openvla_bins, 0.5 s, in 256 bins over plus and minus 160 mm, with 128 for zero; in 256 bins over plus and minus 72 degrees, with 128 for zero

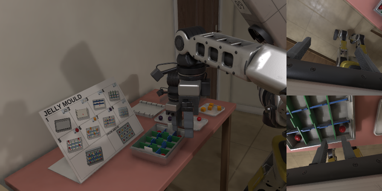R 144 127 1110, 8 92 38, 51 -36 78, 34. L 127 66 682, 8 92 38, 28 -39 88, 110. Base. Camera 647, -8 -92 -38

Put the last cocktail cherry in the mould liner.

180 95 197 128 125 127 79 128 128 128 128 128 128 255 128 128 128
